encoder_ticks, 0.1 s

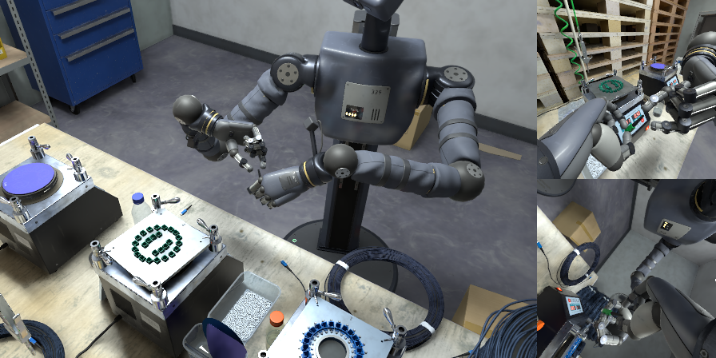R joints 21 39 21 119 113 -95 -119, 438 -245 346, 75 60 -28, -65 75 -14, 10, tips 15 29 124, 15 64 125, 6 44 75, -10 40 66, -21 39 60. L joints 79 5 -70 84 -95 52 -143, 476 -222 302, -39 -47 -79, -67 73 -11, 0, tips 18 -36 106, 19 -56 108, 7 -44 66, -10 -42 59, -22 -41 53. Torso joints 668. Camera 1244 -49 1024, -74 -15 -66, -21 98 1
2286,2493,2291,3401,3338,966,698,10,15,29,124,15,64,125,6,44,75,-10,40,66,-21,39,60,2941,2109,1249,3008,969,2640,416,0,18,-36,106,19,-56,108,7,-44,66,-10,-42,59,-22,-41,53,668

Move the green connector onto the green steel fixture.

2287,2485,2277,3396,3326,976,701,10,15,29,124,15,64,125,6,43,74,-10,40,66,-21,39,60,2941,2109,1249,3007,969,2641,415,0,18,-38,106,19,-53,106,7,-44,66,-10,-42,59,-21,-41,52,668
